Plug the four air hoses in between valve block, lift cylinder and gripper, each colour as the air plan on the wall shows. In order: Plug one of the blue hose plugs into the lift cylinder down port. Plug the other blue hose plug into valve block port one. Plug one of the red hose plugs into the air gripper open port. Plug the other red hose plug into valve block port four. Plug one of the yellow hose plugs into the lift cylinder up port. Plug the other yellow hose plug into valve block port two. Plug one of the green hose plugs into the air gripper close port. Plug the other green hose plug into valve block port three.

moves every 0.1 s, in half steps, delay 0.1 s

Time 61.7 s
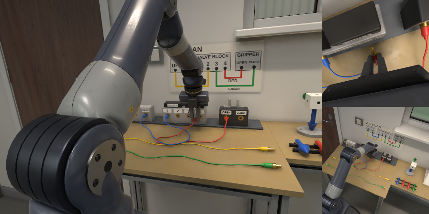C515 R533567447508597523594500467013e496465368

R499498498
hold
R498498497
hold
R499498498
hold
R502498499
R507498499
R510498500
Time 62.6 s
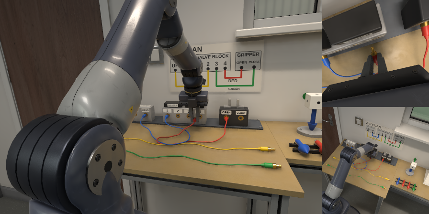C515 R532567447508597523594500467013e496465368

R510498500
R510498500
R511498501
R511498501
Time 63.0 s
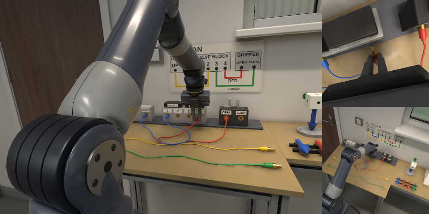C515 R535567447508597523594500467013e497466369

R508498504
R508498507
R506498508
R503498508
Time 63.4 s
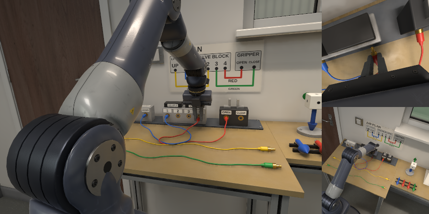C515 R537567448508597523594500467013e498468370

R502498509
R503498508
R503498510
R504498512
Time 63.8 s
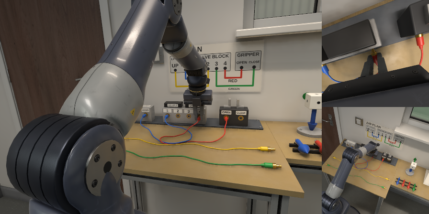C515 R537567450508597522594500467013e498469371

R504498515
R503498513
R505498516
R505498519
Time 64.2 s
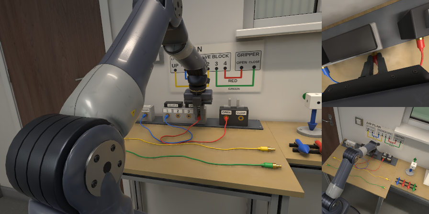C515 R538567451507597521594500467013e499471372

R506498521
R505498516
R504498512
R502498509
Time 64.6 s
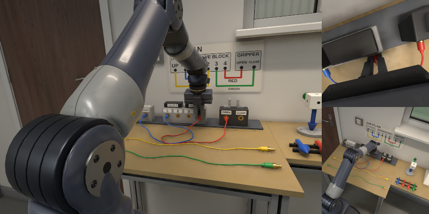C515 R538567453507598521594500467013e499472373

R501498504
R500498500
R498498497
R496498495
